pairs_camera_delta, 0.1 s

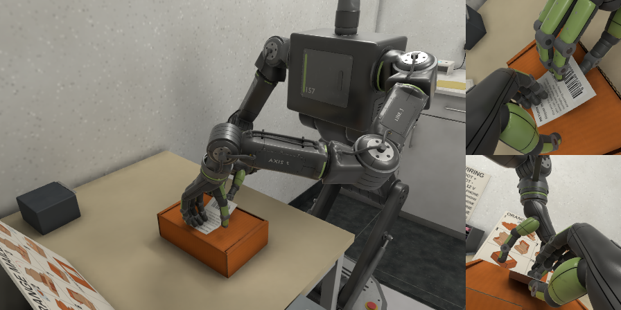R -26 101 900, -32 80 -51, -40 -60 -69, 25, tips 15 24 124, 21 65 126, 4 64 125, -12 65 122, -27 67 110. L -46 151 844, 20 94 29, 76 4 -65, 53, tips 15 -13 124, 21 -81 126, 4 -80 126, -13 -81 121, -28 -83 109. Base. Camera 1402, -2 -90 -44

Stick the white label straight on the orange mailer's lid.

R: position x=+1 y=+0 z=+1 grip=-1 thumb thumb_x=+1 thumb_y=+1 thumb_z=+1 index index_x=+0 index_y=+0 index_z=+0 middle middle_x=+0 middle_y=+1 middle_z=+0 ring ring_x=+0 ring_y=+0 ring_z=+0 little little_x=+0 little_y=+0 little_z=+0 | L: position x=+2 y=+7 z=+2 rotation rx=-0.4 ry=+0.3 rz=-0.9 grip=+5 thumb thumb_x=+0 thumb_y=+0 thumb_z=+0 index index_x=+0 index_y=-8 index_z=+0 middle middle_x=-1 middle_y=-3 middle_z=+1 ring ring_x=+0 ring_y=+0 ring_z=+0 little little_x=+0 little_y=+1 little_z=+0 | base forward=+0 left=+0 turn_left=+0.0
